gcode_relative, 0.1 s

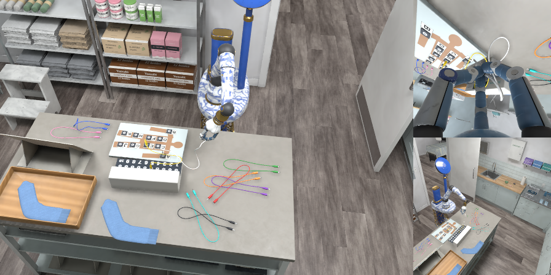R 510 -38 174, 10 -47 -88, 97 24 -2, 0, tips 0 -4 142, 10 1 144, -10 2 144. Base. Camera 1872 105 1796, -64 -6 -76, -11 99 1

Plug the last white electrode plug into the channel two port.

G91 G1 X15.9 Y-19.4 Z-0.2 A2.6 B-6.4 C-2.5 S15.4
